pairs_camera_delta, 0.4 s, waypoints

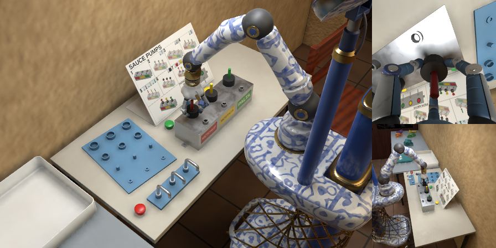R 26 -60 1750, 1 69 72, -99 -10 11, 49, tips 0 -32 146, 29 16 146, -29 15 146. Base. Camera 2153, -1 -69 -72

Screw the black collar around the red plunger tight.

position x=-1 y=+1 z=-1 rotation rx=+0.2 ry=+36.7 rz=+38.6 grip=-15 thumb thumb_x=+0 thumb_y=+15 thumb_z=-5 index index_x=-20 index_y=-8 index_z=-8 middle middle_x=+21 middle_y=-10 middle_z=-9 | base forward=+0 left=+0 turn_left=+0.0
